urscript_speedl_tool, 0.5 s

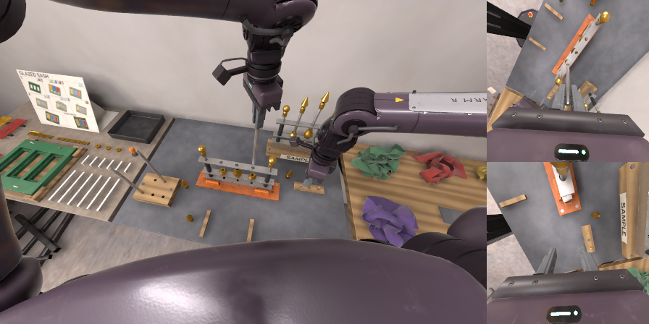R 222 498 265, 0 100 0, 38 0 92, 45. L 38 304 332, 0 100 0, -32 0 95, 11. Base. Camera 1579, 0 83 55, 100 0 0

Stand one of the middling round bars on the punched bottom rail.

speedl(in_tool([0.000, 0.000, 0.000, 0.00, 0.00, 0.00]), a=5) # right
rq_move(152) # right
speedl(in_tool([0.003, 0.001, 0.070, 0.00, 0.00, 0.00]), a=5) # left
rq_move(255) # left
set_base([0.000, 0.000, 0.000])
